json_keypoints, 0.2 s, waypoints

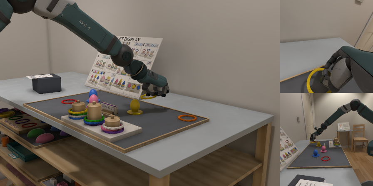R 695 334 857, 8 50 -86, 99 -15 0, 0, tips 18 36 106, 19 54 107, 6 43 68. Base. Camera 551 -781 1135, 7 97 -23, 100 -7 0
{"arm": {"points": [685.2, 273.9, 960.9, 685.1, 335.5, 857.4, 704.8, 332.4, 857.4], "thumb": [17.8, 36.0, 106.4], "index": [18.9, 53.6, 107.4], "middle": [6.3, 43.5, 67.9]}, "base": [0.0, 0.0, 0.000]}

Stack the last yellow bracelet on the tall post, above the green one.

{"arm": {"points": [656.2, 246.1, 988.3, 657.1, 307.5, 884.7, 676.8, 304.1, 884.8], "thumb": [17.8, 37.5, 105.2], "index": [19.1, 52.2, 106.3], "middle": [6.2, 43.5, 68.0]}}
